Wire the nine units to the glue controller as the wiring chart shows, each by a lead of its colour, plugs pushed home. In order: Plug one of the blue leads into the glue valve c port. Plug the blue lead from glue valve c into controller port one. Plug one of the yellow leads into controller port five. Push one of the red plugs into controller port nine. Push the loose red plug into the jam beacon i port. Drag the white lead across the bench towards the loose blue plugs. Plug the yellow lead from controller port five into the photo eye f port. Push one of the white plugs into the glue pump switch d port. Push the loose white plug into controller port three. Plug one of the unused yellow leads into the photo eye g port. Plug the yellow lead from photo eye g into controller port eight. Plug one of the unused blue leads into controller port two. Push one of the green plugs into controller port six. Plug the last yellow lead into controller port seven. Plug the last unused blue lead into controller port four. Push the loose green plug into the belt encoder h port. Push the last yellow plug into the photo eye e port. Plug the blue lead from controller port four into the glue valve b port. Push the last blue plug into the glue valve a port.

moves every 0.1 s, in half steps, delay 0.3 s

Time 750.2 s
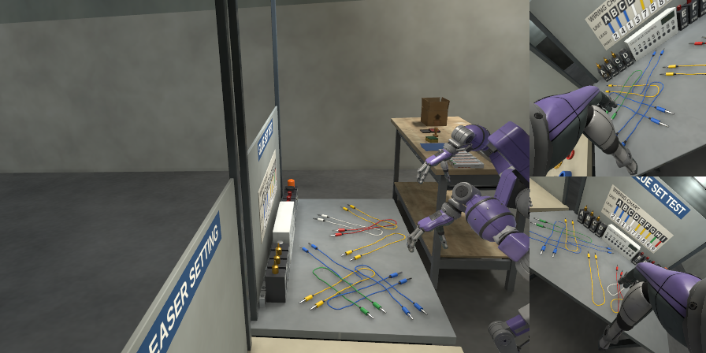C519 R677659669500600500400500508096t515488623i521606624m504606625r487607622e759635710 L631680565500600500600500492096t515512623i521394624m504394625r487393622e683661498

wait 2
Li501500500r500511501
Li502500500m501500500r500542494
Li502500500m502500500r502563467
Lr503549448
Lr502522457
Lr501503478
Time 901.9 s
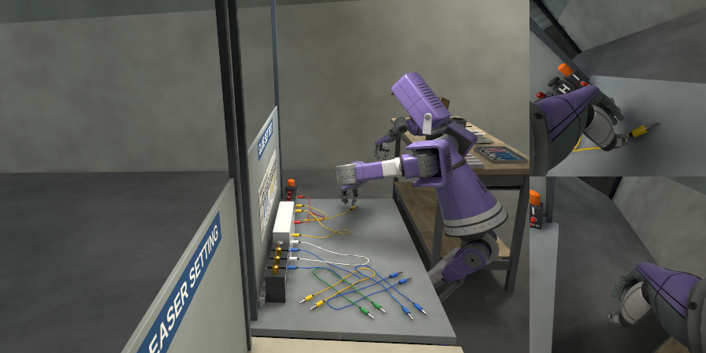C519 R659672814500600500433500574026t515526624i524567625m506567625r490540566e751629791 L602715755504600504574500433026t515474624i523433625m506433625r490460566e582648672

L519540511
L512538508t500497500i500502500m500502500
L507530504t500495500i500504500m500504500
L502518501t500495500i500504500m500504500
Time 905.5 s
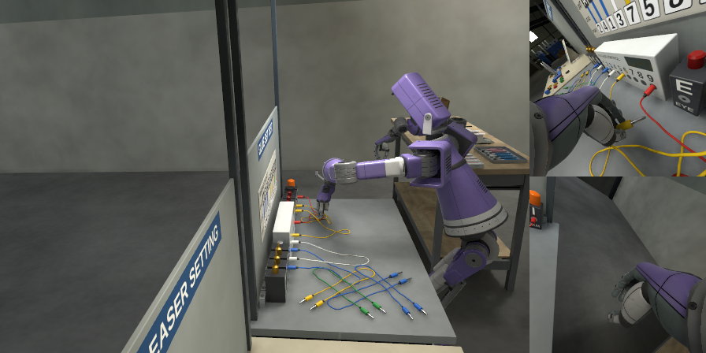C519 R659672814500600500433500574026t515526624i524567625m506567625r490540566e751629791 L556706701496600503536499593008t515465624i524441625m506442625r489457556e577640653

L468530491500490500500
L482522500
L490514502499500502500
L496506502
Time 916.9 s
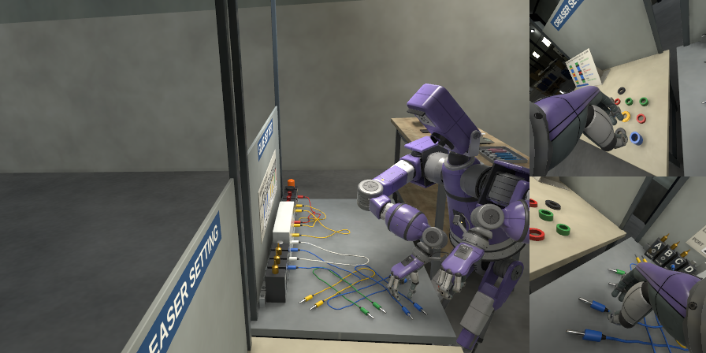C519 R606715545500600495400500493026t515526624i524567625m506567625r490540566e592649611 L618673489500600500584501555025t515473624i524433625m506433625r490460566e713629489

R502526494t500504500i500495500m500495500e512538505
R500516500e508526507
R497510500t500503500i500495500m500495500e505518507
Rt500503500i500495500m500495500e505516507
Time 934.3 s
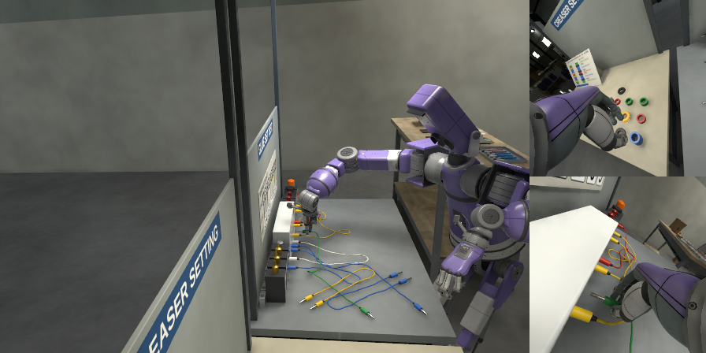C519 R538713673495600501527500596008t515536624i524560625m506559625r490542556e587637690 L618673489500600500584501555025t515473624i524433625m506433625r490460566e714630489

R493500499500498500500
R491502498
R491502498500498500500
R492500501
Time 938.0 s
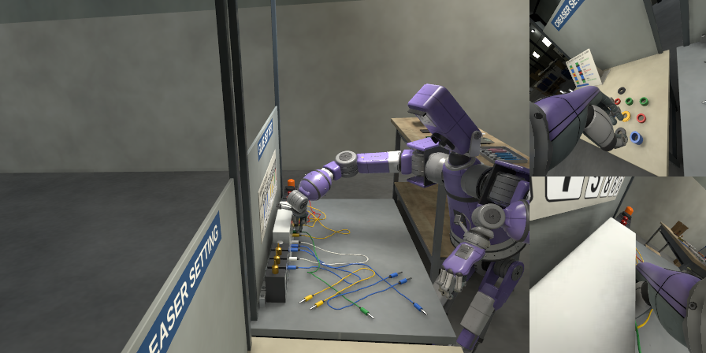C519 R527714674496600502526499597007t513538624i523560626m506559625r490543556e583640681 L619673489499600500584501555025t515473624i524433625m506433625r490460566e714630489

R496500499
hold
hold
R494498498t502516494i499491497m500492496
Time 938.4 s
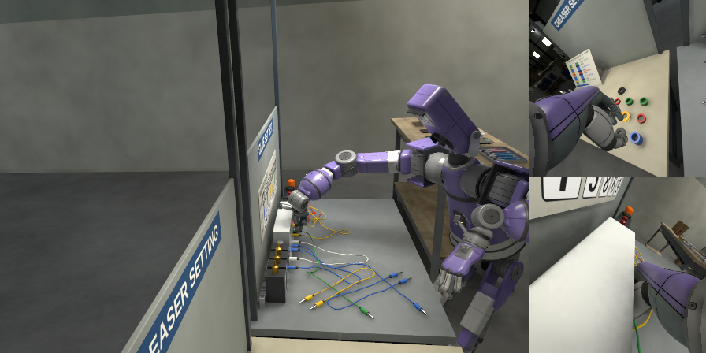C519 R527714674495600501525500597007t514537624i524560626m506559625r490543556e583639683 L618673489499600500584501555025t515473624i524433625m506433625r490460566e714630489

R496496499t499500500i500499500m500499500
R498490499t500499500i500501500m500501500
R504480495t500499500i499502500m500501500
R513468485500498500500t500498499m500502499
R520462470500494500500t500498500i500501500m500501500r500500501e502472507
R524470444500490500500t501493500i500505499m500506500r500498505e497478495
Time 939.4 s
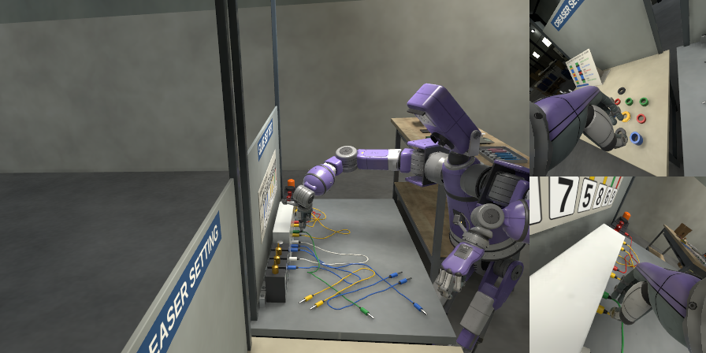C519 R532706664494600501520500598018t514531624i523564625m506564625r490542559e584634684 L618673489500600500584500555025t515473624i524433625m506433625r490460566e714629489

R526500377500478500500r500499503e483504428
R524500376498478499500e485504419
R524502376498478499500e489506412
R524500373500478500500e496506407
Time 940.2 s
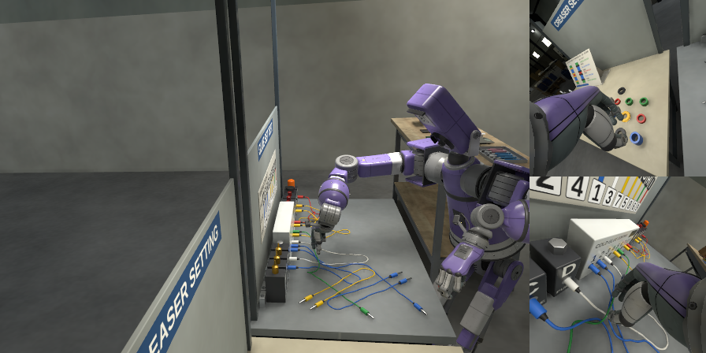C519 R542705611495600500487500599026t514527624i523567626m506567625r490540566e577636653 L618673489500600500584501555025t515473624i524433625m506433625r490460566e713629489

R518500405497482500500e522506422
R513500435497488500500
R508500462499494502500
R503500484
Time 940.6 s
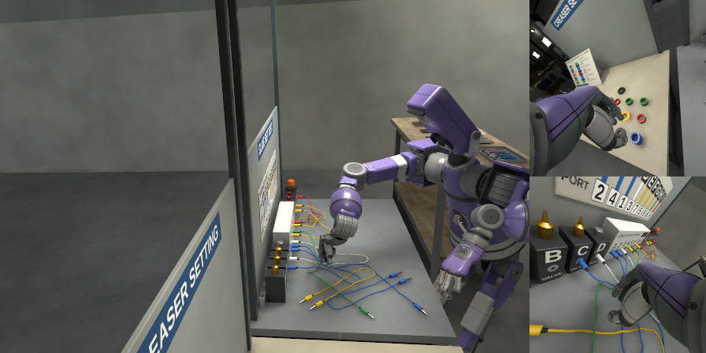C519 R548705586496600499471499596026t514527624i523567626m506567625r490540566e580637631 L618673489500600500584500555025t515473624i524433625m506433625r490460566e713629489

R500500494500498500500
hold
hold
B501499501
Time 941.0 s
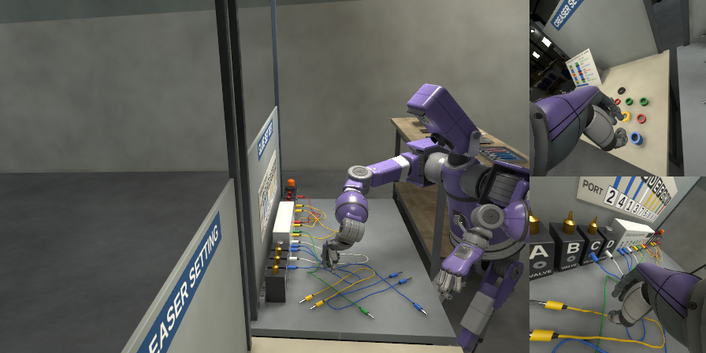C519 R549705578496600498467500594026t514527624i523567626m506567625r490540566e583638623 L618673489500600500584501555025t515473624i524433625m506433625r490460566e714629489

B506495511
B515489528
B524484544
B528482550
B525483545
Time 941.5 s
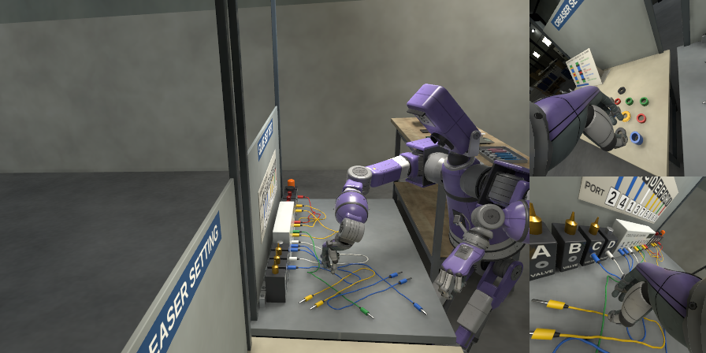C519 R549705577495600498465500594026t514527624i523567626m506567625r490540566e582638622 L619673488499600500583501556025t515473624i524433625m506433625r490460566e714629489

B517488531
hold
hold
hold
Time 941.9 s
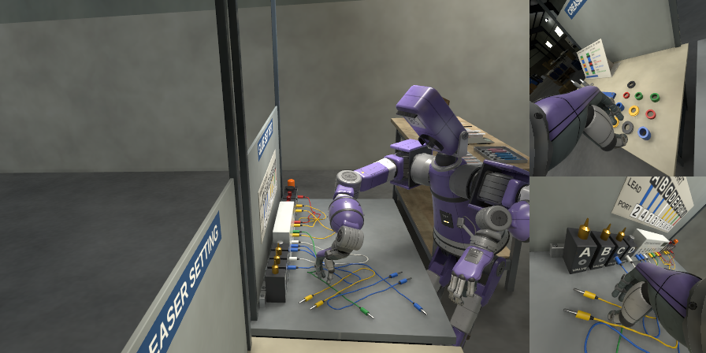C519 R541706560496600498453500588026t514527624i523567626m506567625r490540566e570638609 L623673482500600500575500566025t515473624i524433625m506433625r490460566e718630496

hold
hold
hold
hold
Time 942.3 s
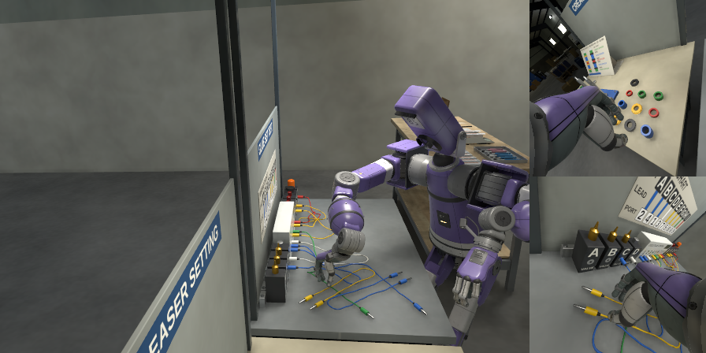C519 R542705558496600498451500587026t514527624i523567626m506567625r490540566e568638607 L625673481499600500573501568025t515473624i524433625m506433625r490460566e718629497

R498512499
R494528498500498500500
R490542494500496500500
R488546492499496502500
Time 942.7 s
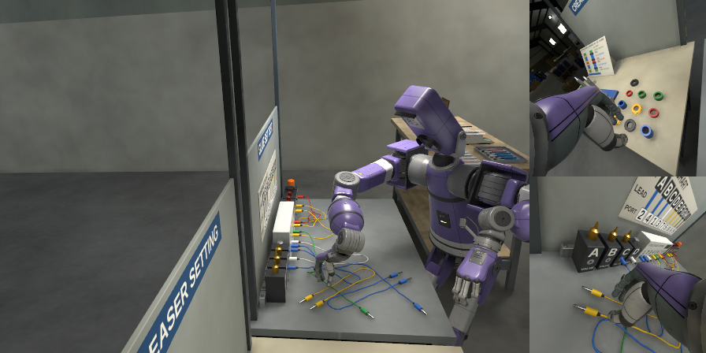C519 R541705558496600498451500587026t514527624i523567626m506567625r490540566e568638607 L624673481500600500573501568025t515473624i524433625m506433625r490460566e718629497

R487552494499496502500
R487550494
R491542495500498500500
R497534497t501503500i500497500m500497500
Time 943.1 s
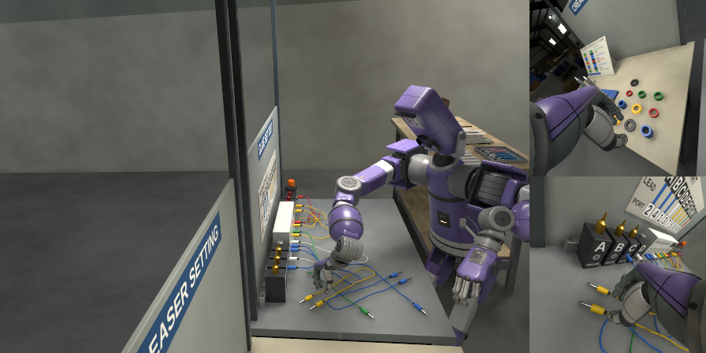C519 R539713557496600498449500586026t514527624i523567626m506567625r490540566e570643605 L624673481500600500573500568025t515473624i524433625m506433625r490460566e718629497

R498522499t501506500i500494500m500495500
R500514500i500494500m500495500
R500510500t500505500i500494500m500495500
R500506500t500504500i500494500m500495500
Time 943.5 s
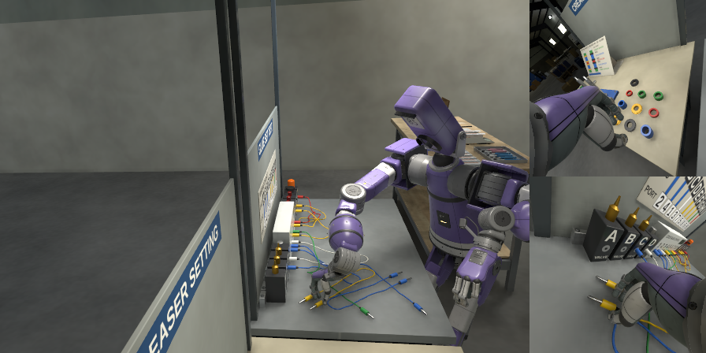C519 R538723556496600498448500585024t515527624i524567626m506567625r490540566e574649602 L624673481500600500573500568025t515473624i524433625m506433625r490460566e718629497

Rt500504500i500494500m500495500
Rt500499500i500499499m500495500
Rt500504499i499496499m500499500
Rt501511497i499494498m500498498r500500499
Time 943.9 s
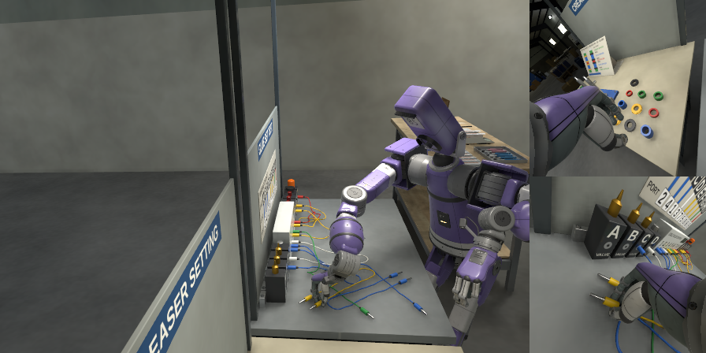C519 R537725556496600497448500585012t515533625i524560626m506560625r490540566e574651602 L624673481500600500573501568025t515473624i524433625m506433625r490460566e718629497

Rt501517495i499492498m500496498r500500497
Rt502517494i499492497m500495497
Ri498491497r500500497
Rt502515495m499494497r500500497
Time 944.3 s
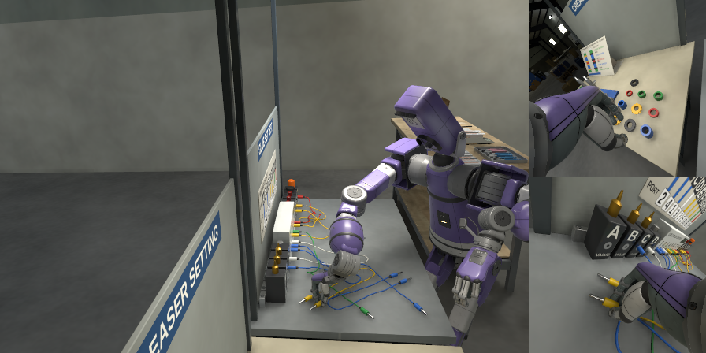C519 R537725556496600497448500585010t515533625i524558626m506558625r490540565e574651602 L624673481500600500573501568025t515473624i524433625m506433625r490460566e718629497

R500500500t502514495
R500492500r500501497
R500478500
R500454500r500501497e484466510
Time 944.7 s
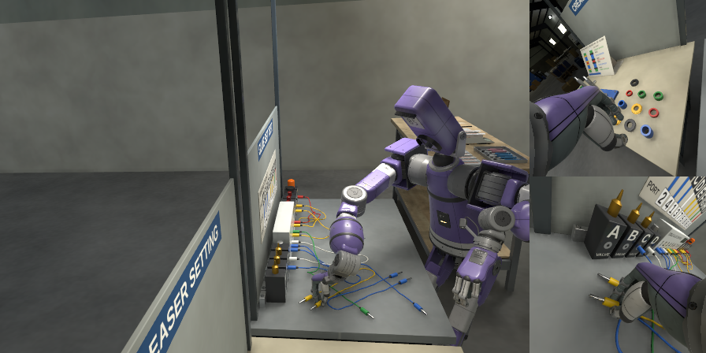C519 R537725556496600497448500585008t515535624i524558626m506558625r490540561e574651602 L624673481500600500573501568025t515473624i524433625m506433625r490460566e718629497

R500434503e479454516
R498428517e470452529
R497436534r500501499e464456545
R494454563e456462570
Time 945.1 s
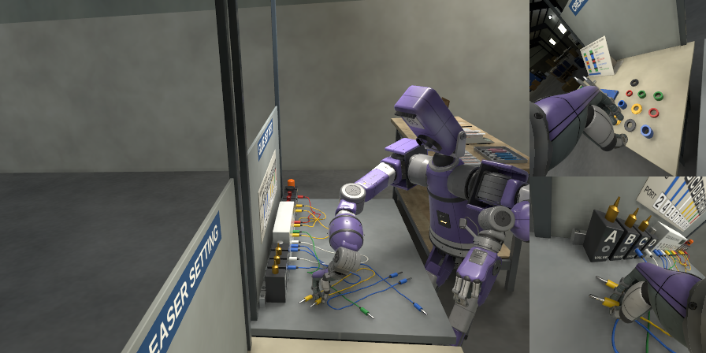C519 R538720555496600497448500585008t515535624i524558626m506558625r490541558e572647603 L624673481500600500573500568025t515473624i524433625m506433625r490460566e718630497

R491468587e453468589
R489480609501502498500e456476607
R488482621e462478618
R487484626e473478621
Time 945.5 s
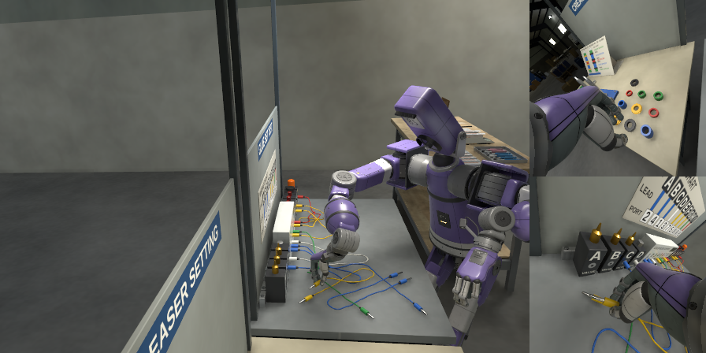C519 R537706563495600497448500585008t515534624i524558626m506558625r490542556e564638613 L624673481499600500573501568025t515473624i524433625m506433625r490460566e718629497

R490486623e485482616
R490486623503502497500e495484617
R488486621e505486617
R489488609e512490605
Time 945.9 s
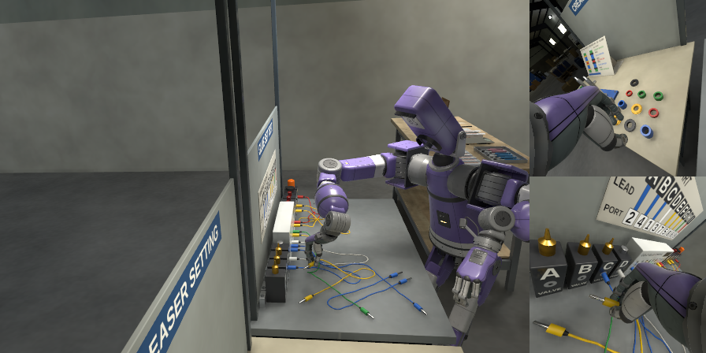C519 R534702588495600497448500586008t515535624i524558626m506558625r490542556e556632638 L624673481500600500573500568025t515473624i524433625m506433625r490460566e718629497

R492490593501502498500e517492591
R495494561
R497496537
R498496517
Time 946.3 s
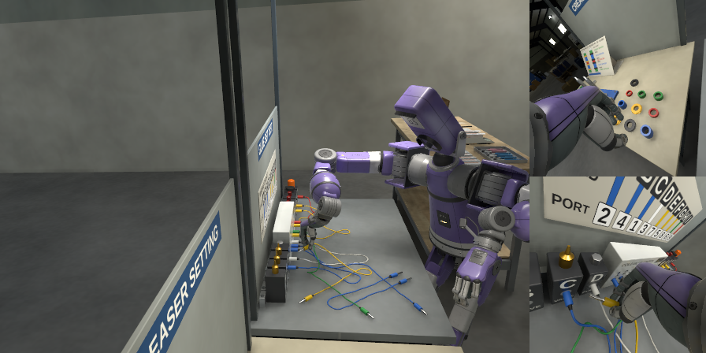C519 R532699614496600498449500586008t515535624i524558626m506558625r490542556e557629664 L624673481499600500573501568025t515473624i524433625m506433625r490460566e719629497

hold
hold
hold
hold
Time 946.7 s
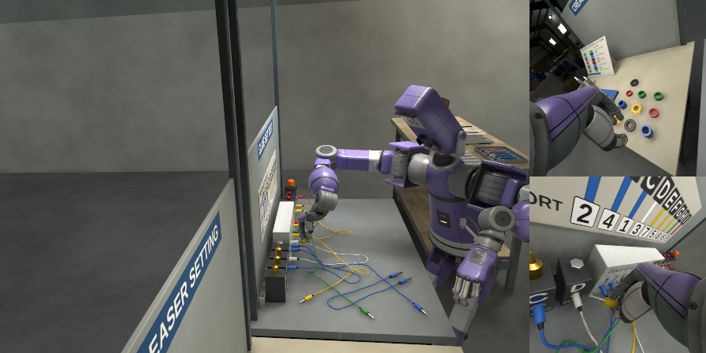C519 R532698624497600498450500586008t515535624i524558626m506558625r490542556e559629673 L624673481500600500573501568025t515473624i524433625m506433625r490460566e718629497

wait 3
B498500496
B494498484
R502500501 B488497467
B481495451
Ri498490496m500495498r500501499 B477494441
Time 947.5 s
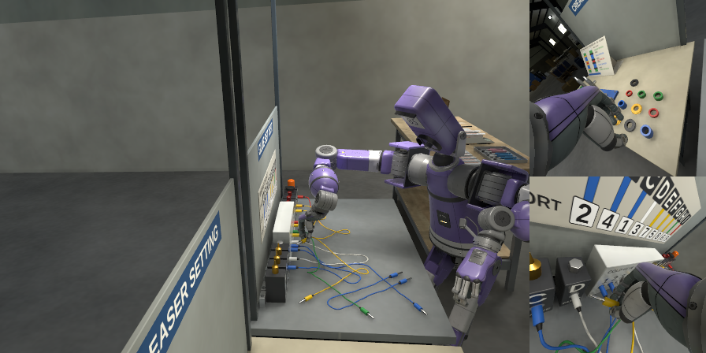C519 R532698624497600498450500587008t515535624i524558626m506558625r490542556e560629673 L624673481500600500574500568025t515473624i524433625m506433625r490460566e718629497

B475494435
B475494436
B476494439
B480495448
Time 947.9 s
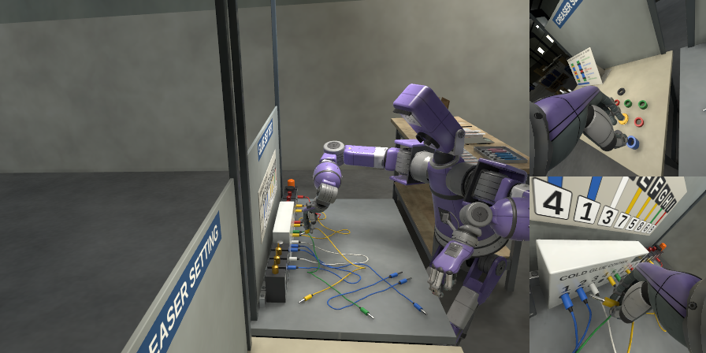C519 R539698649497600499462500593008t515534624i524558626m506558625r490543556e573629693 L611673495500600500582500557025t515473624i524433625m506433625r490460566e707629497

B486497462
B493498480
hold
hold
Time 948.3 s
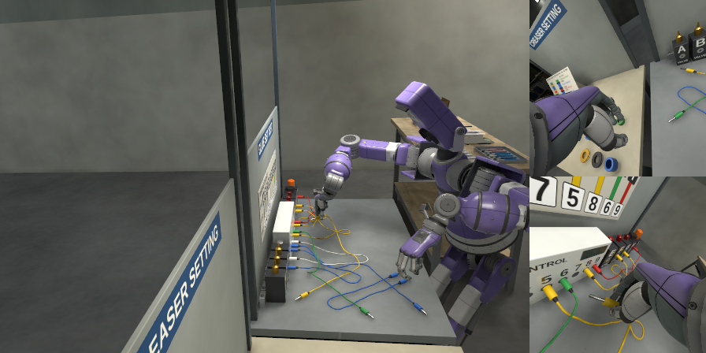C519 R555698680496600499479500598008t515534624i524557626m506558625r490543555e596629717 L598673516500600500591500541025t515473624i524433625m506433625r490460566e692629501

hold
hold
hold
hold
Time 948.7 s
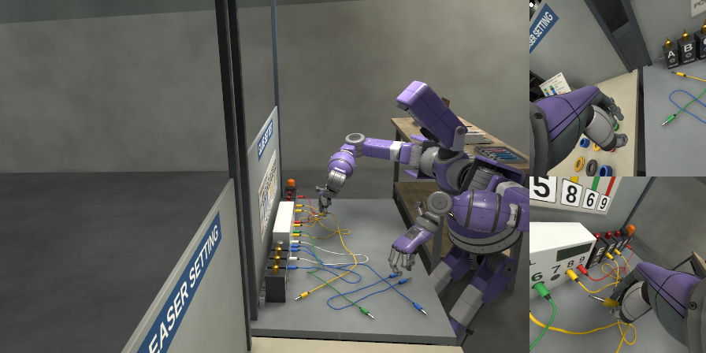C519 R558698685496600499483500599008t515534624i524557626m506558625r490543555e601629721 L595673519500600500592500538025t515473624i524433625m506433625r490460566e689629502

hold
R491506498500508500500t503515495
R480512493500520500500
R462524486500538500500
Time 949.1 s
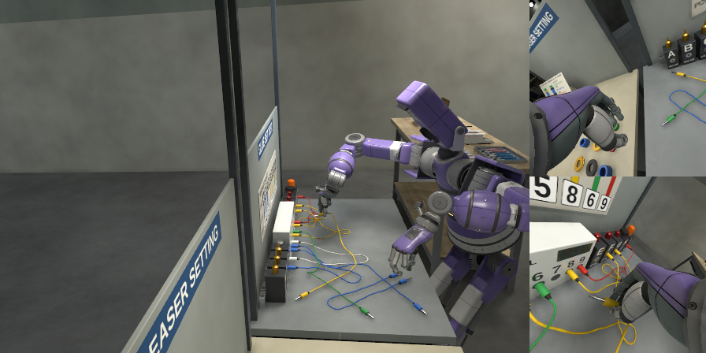C519 R558698685497600499483500599008t515534624i524557626m506558625r490543555e601629721 L595673519500600500592500538025t515473624i524433625m506433625r490460566e689629501

R445536482499552502500
R441544483499552502500
R445546487500542503500
R457540495500524503500
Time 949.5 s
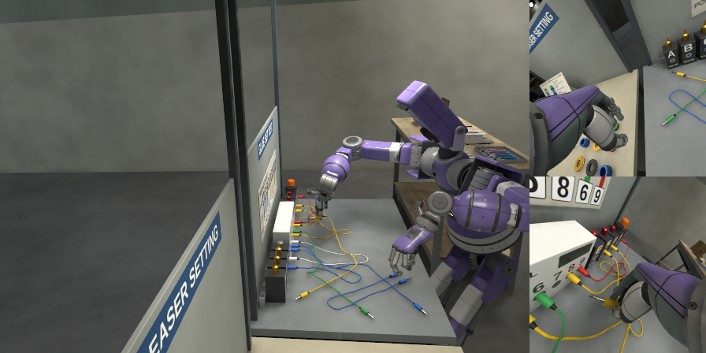C519 R552702683497600500504500600008t515534624i524558626m506558625r490543555e597631716 L596673519499600500592501538025t515473624i524433625m506433625r490460566e689629502

R469532500500510503500
R480522502502504501500
R489514501500500500500
hold
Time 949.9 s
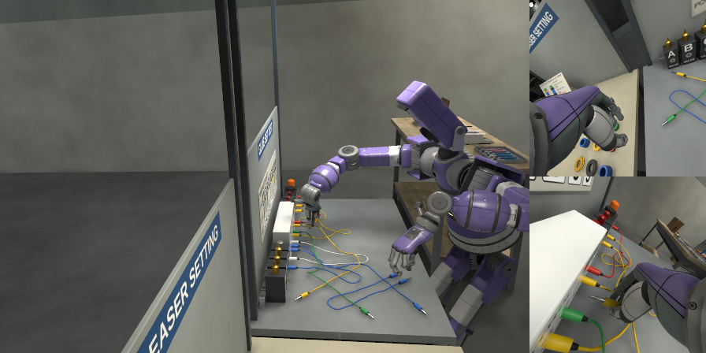C519 R541711681496600501530501595008t515534624i524558626m506558625r490543555e590638701 L595673519500600500592501538025t515473624i524433625m506433625r490460566e689629502

hold
hold
hold
hold
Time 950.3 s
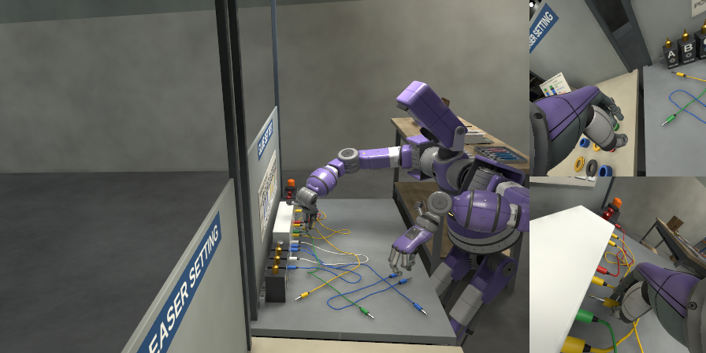C519 R539714681496600501531500595008t515534624i524558626m506558625r490543555e589641698 L595673519500600500592501538025t515473624i524433625m506433625r490460566e689629502

R496500502
R493500502500500503500e495494493
R492500501
R490498499
R490500499
